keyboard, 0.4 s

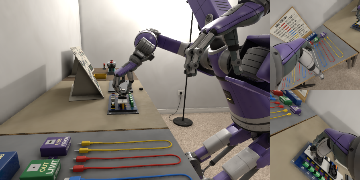R -49 219 775, 0 100 1, -95 1 -32, 18, tips 15 30 124, 24 63 126, 6 61 125, -10 43 56. L 178 58 394, 0 100 0, 99 0 11, 96, tips 15 12 123, 21 -106 124, 4 -106 125, -13 -107 122. Base. Camera 317, 0 26 96, 100 -1 0

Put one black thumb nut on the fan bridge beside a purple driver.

R> a3 f12 s7 e1 x15 thumb 0 -3 0 index 0 1 0 middle 0 2 0
